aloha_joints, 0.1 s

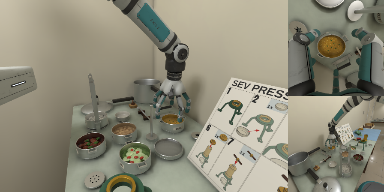R joints -26 59 71 9 49 -89, 643 318 90, -4 11 -99, -32 94 12, 134, tips 0 -75 147, 71 -23 147, 44 61 147, -44 61 147, -71 -23 147. Torso joints 774. Base. Camera 505 -295 373, 3 94 -33, 100 -4 -2
[-0.452, 1.023, 1.246, 0.161, 0.862, -1.550, 0.85, 0.000, -0.075, 0.147, 0.071, -0.023, 0.147, 0.044, 0.061, 0.147, -0.044, 0.061, 0.147, -0.071, -0.023, 0.147, 0.774, 0.000, 0.000, 0.000]

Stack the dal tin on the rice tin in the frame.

[-0.447, 1.070, 1.193, 0.153, 0.868, -1.563, 0.85, 0.000, -0.075, 0.147, 0.072, -0.023, 0.147, 0.044, 0.060, 0.147, -0.045, 0.061, 0.147, -0.072, -0.024, 0.147, 0.774, 0.000, 0.000, 0.000]
